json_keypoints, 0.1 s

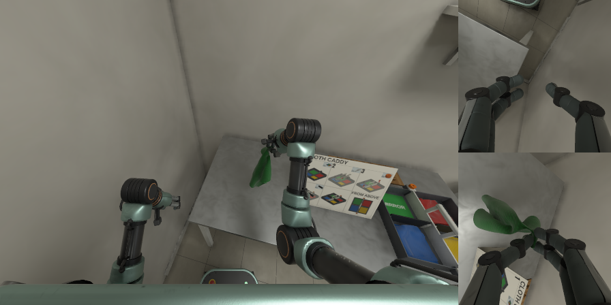R 580 -179 1178, 54 10 -84, 83 14 55, 0, tips 0 -10 146, 12 7 148, -12 4 147. L 377 253 1033, 21 0 -98, -17 98 -4, 32, tips 0 25 145, 12 -24 146, -12 -24 147. Base. Head 0 49. Camera 122 5 1656, 66 0 -75, 0 -100 0
{"right": {"points": [515.6, -191.3, 1278.7, 571.8, -180.6, 1172.8, 588.3, -177.8, 1183.7], "thumb": [0.0, -10.3, 145.6], "index": [11.5, 7.0, 147.7], "middle": [-11.5, 3.5, 147.4]}, "left": {"points": [351.4, 253.0, 1150.1, 372.3, 278.3, 1031.8, 381.3, 227.2, 1033.9], "thumb": [0.0, 25.2, 145.4], "index": [11.5, -23.8, 146.2], "middle": [-11.5, -24.0, 146.7]}, "base": [0.0, 0.0, 0.000], "head": [0.000, 0.849]}

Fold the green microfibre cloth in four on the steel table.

{"right": {"points": [523.4, -195.6, 1274.8, 578.8, -184.5, 1168.5, 595.4, -181.7, 1179.3], "thumb": [0.0, 0.3, 141.2], "index": [11.5, -2.7, 143.9], "middle": [-11.5, -5.5, 143.4]}, "left": {"points": [358.4, 249.2, 1148.7, 378.5, 274.9, 1030.4, 387.5, 223.7, 1032.2], "thumb": [0.0, 25.4, 145.3], "index": [11.5, -23.9, 146.1], "middle": [-11.5, -24.1, 146.7]}, "base": [-6.3, 4.9, -0.015]}
